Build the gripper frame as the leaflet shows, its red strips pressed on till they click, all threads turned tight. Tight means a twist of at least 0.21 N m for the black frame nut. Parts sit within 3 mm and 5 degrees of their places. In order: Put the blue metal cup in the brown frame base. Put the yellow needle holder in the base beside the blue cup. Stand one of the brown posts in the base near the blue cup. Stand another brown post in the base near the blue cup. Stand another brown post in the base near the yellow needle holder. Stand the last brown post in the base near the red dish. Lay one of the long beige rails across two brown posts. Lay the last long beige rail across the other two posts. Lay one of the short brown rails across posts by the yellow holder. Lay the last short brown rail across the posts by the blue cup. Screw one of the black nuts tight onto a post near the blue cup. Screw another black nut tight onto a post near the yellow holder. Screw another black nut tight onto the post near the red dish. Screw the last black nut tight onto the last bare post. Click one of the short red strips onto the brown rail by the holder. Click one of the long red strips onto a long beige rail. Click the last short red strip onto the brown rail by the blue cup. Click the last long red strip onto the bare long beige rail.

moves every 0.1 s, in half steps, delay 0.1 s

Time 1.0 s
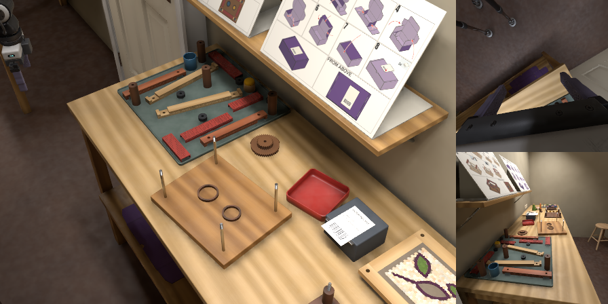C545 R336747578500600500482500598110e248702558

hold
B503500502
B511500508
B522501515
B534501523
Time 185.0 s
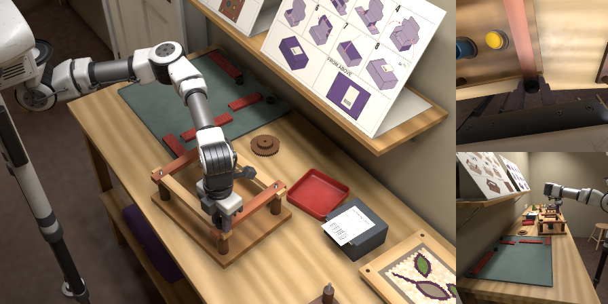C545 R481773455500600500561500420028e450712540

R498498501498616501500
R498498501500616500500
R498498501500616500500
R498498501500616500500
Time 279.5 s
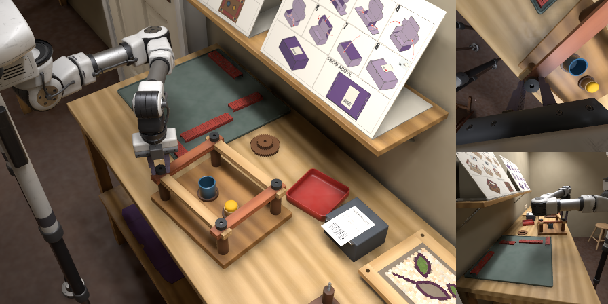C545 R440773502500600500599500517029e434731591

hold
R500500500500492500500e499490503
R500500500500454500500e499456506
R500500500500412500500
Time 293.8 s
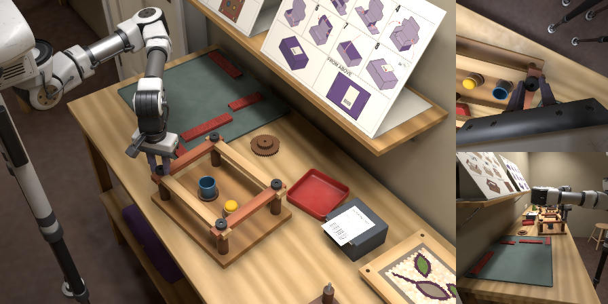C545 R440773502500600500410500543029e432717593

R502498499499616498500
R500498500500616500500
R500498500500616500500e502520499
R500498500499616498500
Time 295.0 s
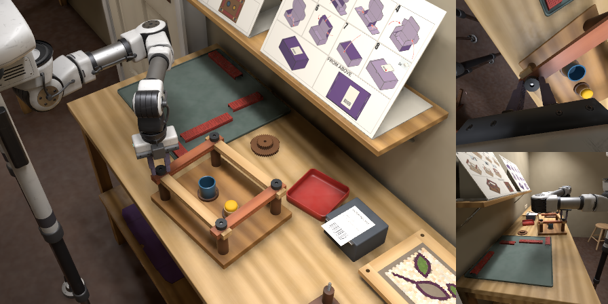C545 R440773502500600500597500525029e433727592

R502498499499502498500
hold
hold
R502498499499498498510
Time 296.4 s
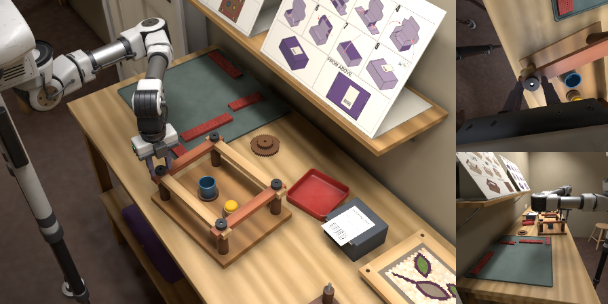C545 R440772502501600500582499557038e433724592

R499500498498384501500
R500502500498386501500
R500500500498386501500
R500500500498384501500
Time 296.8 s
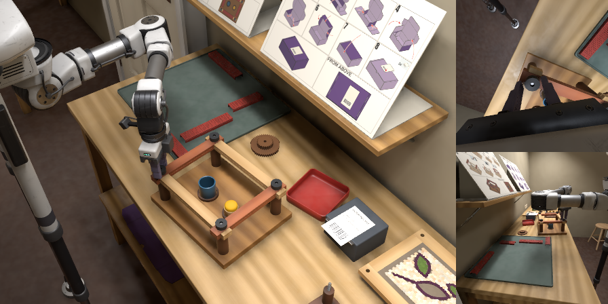C545 R440772502501600500513500599038e433723592

R500500500500384500500
R500500500501384502500
R500500500498384501500
R500498500498384501500
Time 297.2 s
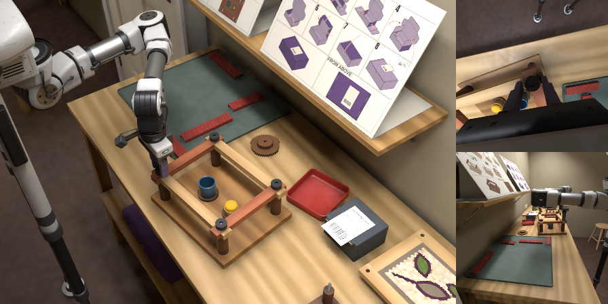C545 R440773502501600500435500576038e433719592

R500500500498384501500
R500500500500384500500
R500500500500386500500
R500500500500386500500
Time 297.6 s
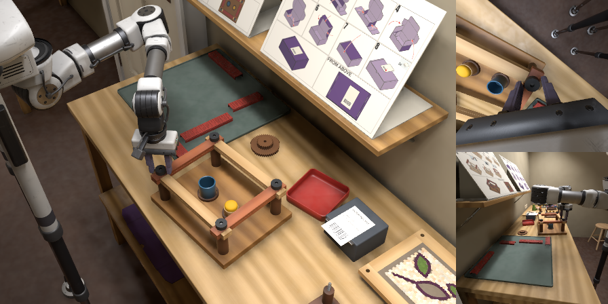C545 R440772502501600500400501503038e432715592

R500500500498384501500
R500500500498384501500
R500500500500384500500
R500500500500384500500
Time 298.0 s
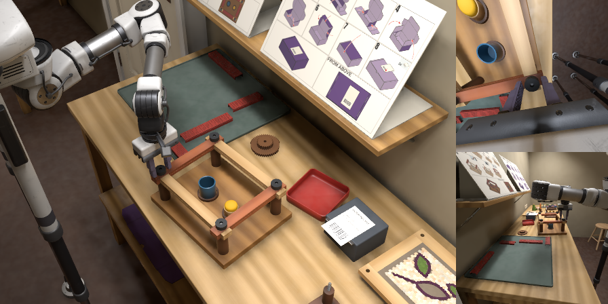C545 R440772502500600500431500428038e431710592

R500500500500384500500e494480499
R500500500500384500500
R500498500500384500500
R500498500498386501500
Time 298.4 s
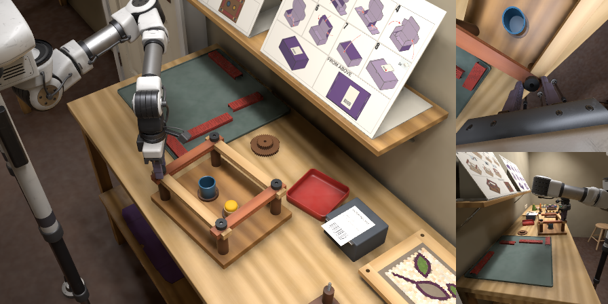C545 R440773502501600500507500400038e430705592

R500500500498386501500
R500500500500384500500e495476496
R500500500500384500500
R498500501500410500500
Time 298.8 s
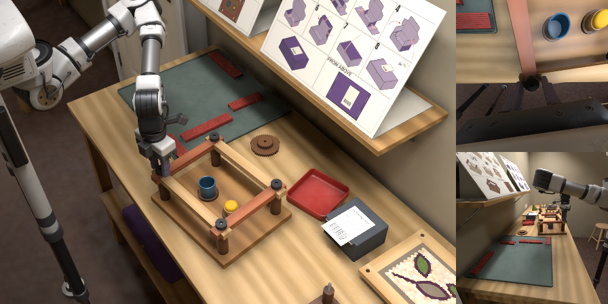C545 R441772502501600500578499438038e429699591

R500500500500454500500
R500500500
hold
R500500500500500500500
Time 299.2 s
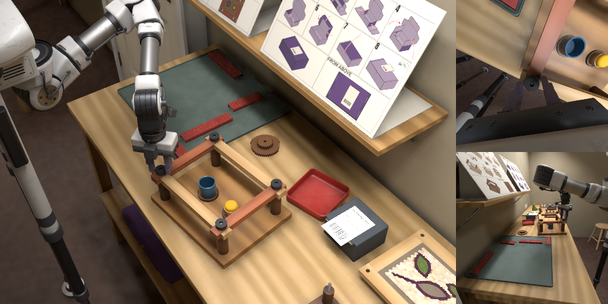C545 R440772502501600500597499475038e428696590

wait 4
R500502500
hold
hold
hold
R500500500500500500479
hold
hold
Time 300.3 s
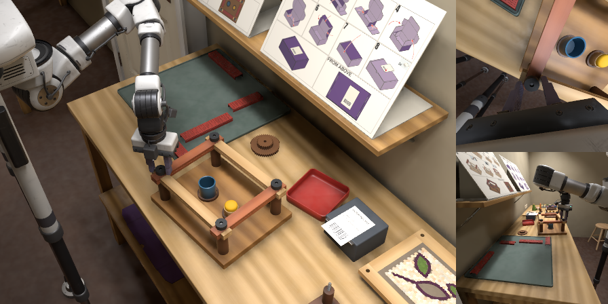C545 R440773502501600500597499475038e428696590

hold
hold
hold
R500500500500524500500
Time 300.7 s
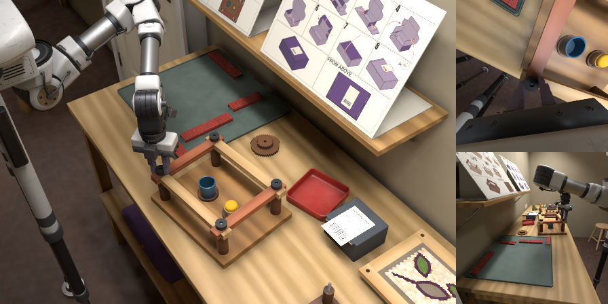C545 R440773502501600500597499475027e428696590

R500500500500568500500
R500500500500602500500
R500500500500614500500
R502500499500616500500
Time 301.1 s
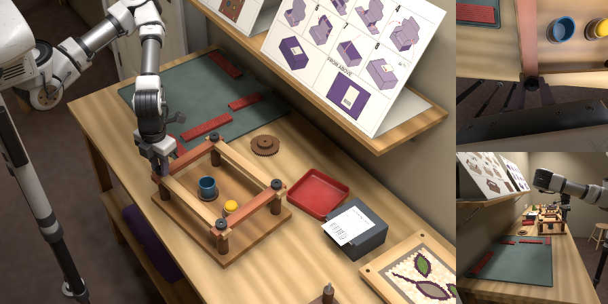C545 R440773502501600500571499430027e429699591

R502500499500616500500e508534505
R502500499502616499500
R502500499502616499500
R502500499502614499500
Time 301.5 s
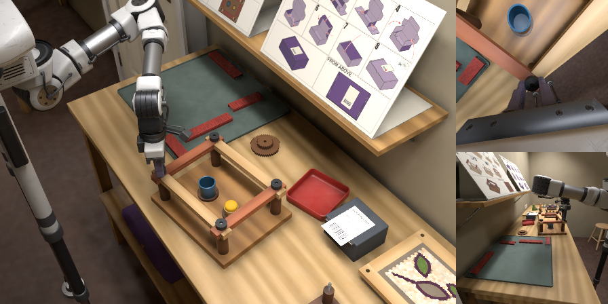C545 R440773502500600500496500400027e430705592

R502500499501614497500
R502500499501616497500e506528501
R502500499501616497500
R502500499501616497500
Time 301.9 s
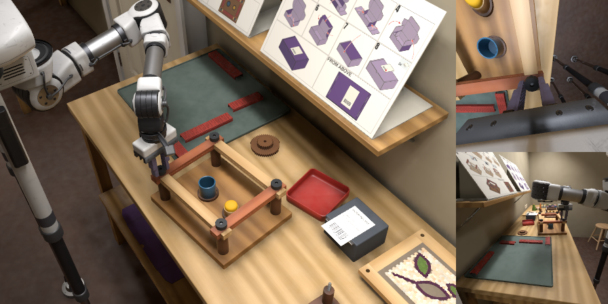C545 R440773502500600500424500435027e431710593

R502498499501616497500
R502498499501616497500
R501498497501614497500e504520500
R501498497501614497500
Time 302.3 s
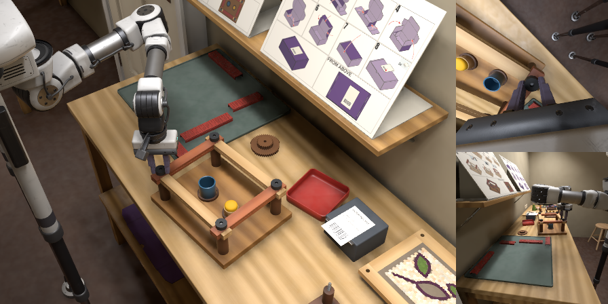C545 R440773502500600500401500513027e432715593

R501498497499616498500
R501498497499616498500
R501498497499616498500
R501498497499616498500e502520499
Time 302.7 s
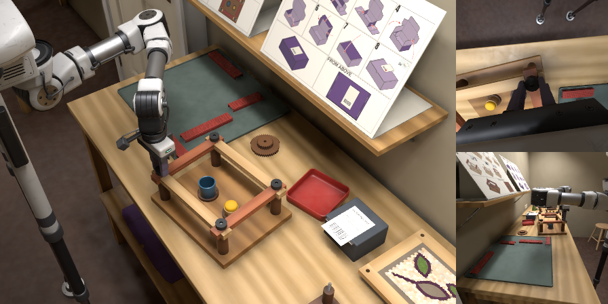C545 R440773502500600500443500582027e433718592

R499498498499616498500
R499498498499616498500
R499498498499616498500
R500498500499614498500
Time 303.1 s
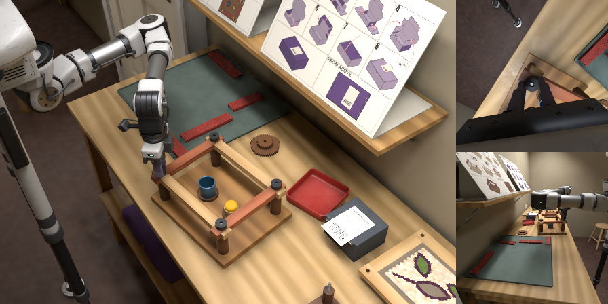C545 R440773502500600500522500598027e433722592

R500498500499614498500
R500498500499590498500
R500498500499548498500
hold
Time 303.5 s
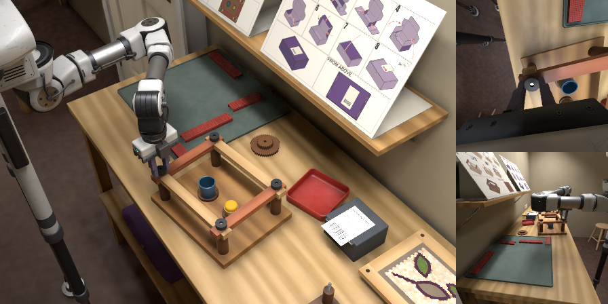C545 R440773502500600500579500561027e433724592

hold
hold
hold
R500498500502522499500
R500498500502538499500
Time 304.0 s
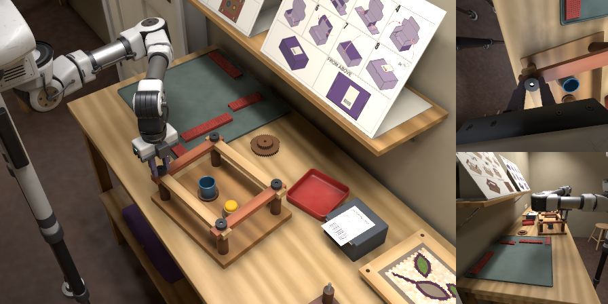C545 R440773502501600500581500558027e433725592

R500498500502530499500
R500498500500514500500
hold
hold
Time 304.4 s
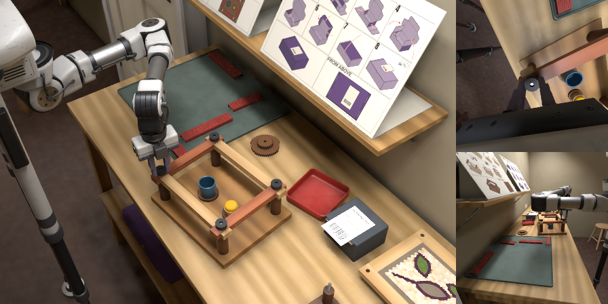C545 R440773502501600500589500545027e433725592

hold
hold
R500498500500504500524
hold
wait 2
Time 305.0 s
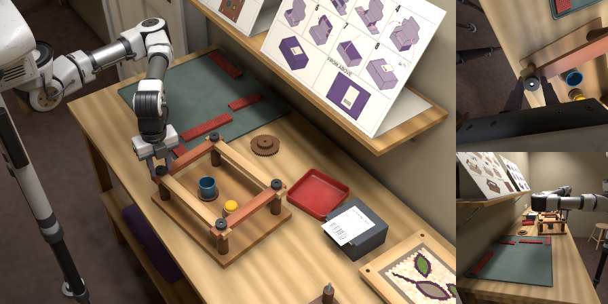C545 R440773502501600500590500544043e433725592

hold
hold
R500488500
R499466503
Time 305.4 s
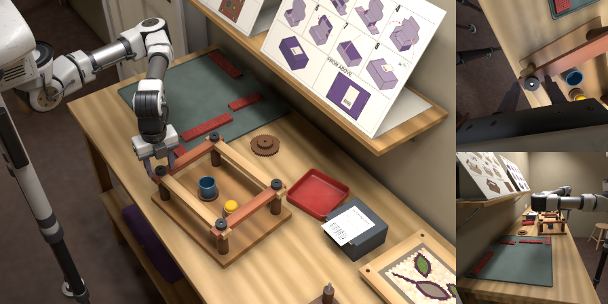C545 R440773502500600500590500543051e433725592

R496458517500490500500
R493472538500472500500
R493500561500456500500
R497528582500446500500
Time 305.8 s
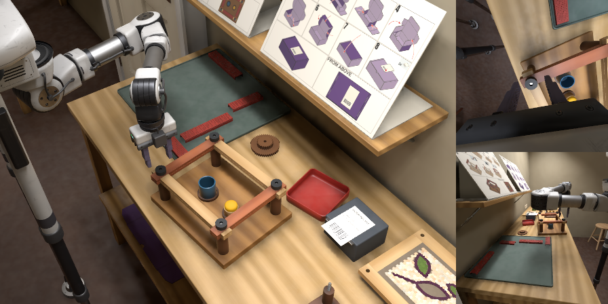C545 R439766507501600500584499555051e431721595

R504550594500444500500
R513558596500446500500
R523560594500450500500
R533558595500452500500
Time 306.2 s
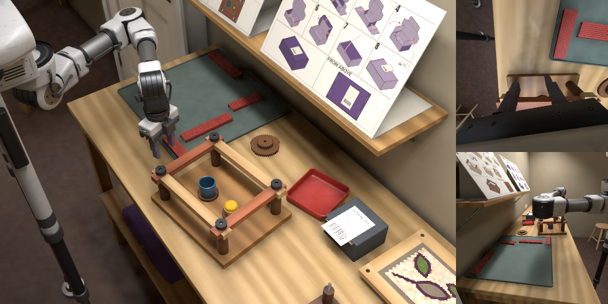C545 R441776526501600500556500583051e414726611

R540552595500454500500e426532539
R547548594500456500500e439530526
R554542594502456499500e451524519
R559538595502456499500
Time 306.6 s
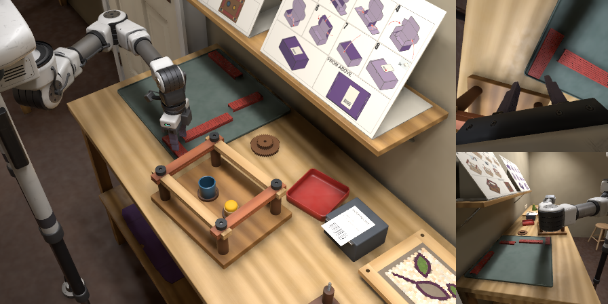C545 R450787546500600500526500597051e399733620

R563532593502458499500
R567526593500460500500
R570520590500462500500
R572516589502464499500e510506496
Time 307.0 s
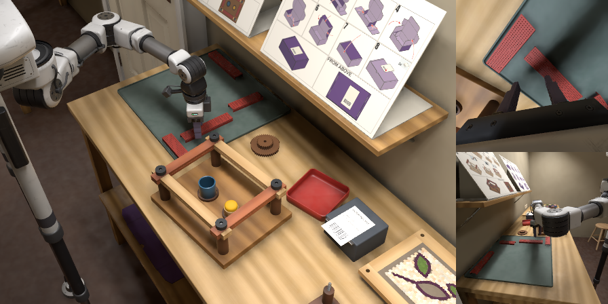C545 R464794566500600500495500600051e392736622

R574510588502464499500e513510494
R575506590502464499500
R577502589502466499500
R577502586502466499500
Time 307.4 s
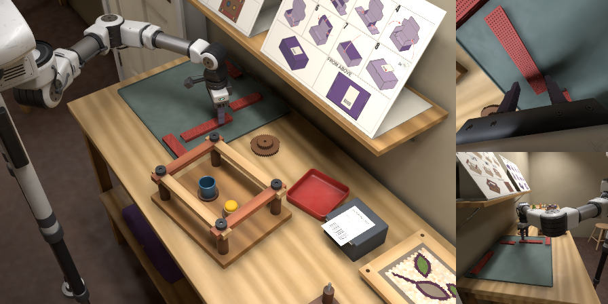C545 R479796585500600500470500595051e395737621

R577498586502466499500
R573494584502468499500
R561494571501476497500
R545498550
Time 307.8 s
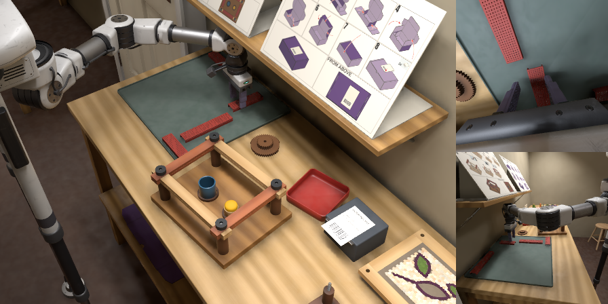C545 R495795602500600501448499585051e404736617

R527500528
R514500510500500500500
hold
hold
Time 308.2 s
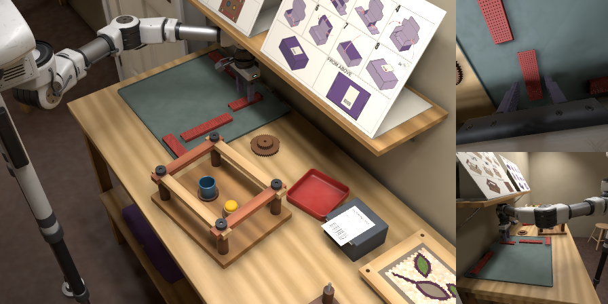C545 R500795608500600500445500584051e409735614

hold
hold
R500518500
R502536499
R502540499
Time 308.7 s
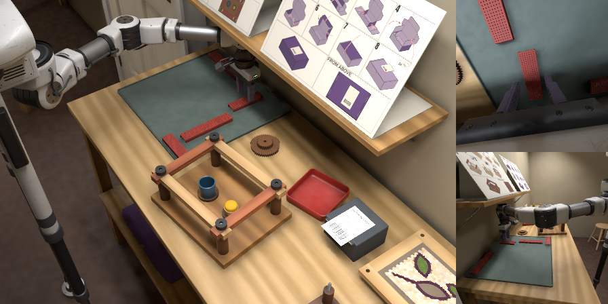C545 R500796608501600500446500584051e409735614

R499530498500502500500
R499516498
hold
hold
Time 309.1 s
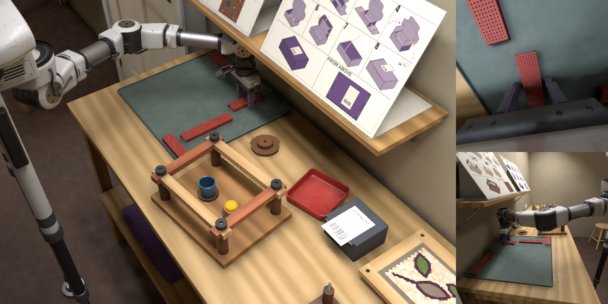C545 R500803607500600500446500584051e409738613

hold
R500500500500500500460
R500500500500500500460
R500500500500500500460
R500500500500500500460
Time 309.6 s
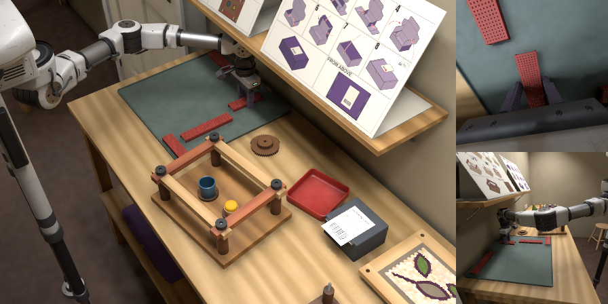C545 R500803607500600500446500584036e409738613

R500500500500500500490
R500500500500500500490
R500490500500500500490
R500472500
R500458500
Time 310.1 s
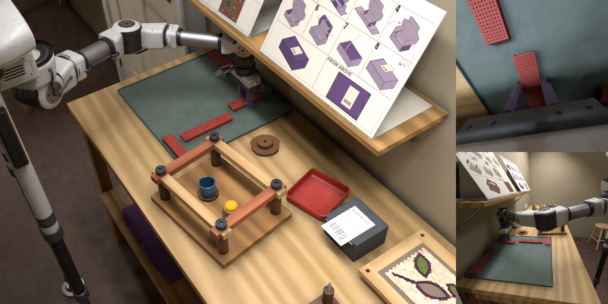C545 R500802607500600500446500584034e409738613

R500458500
R501470502
R501486502
R500496500
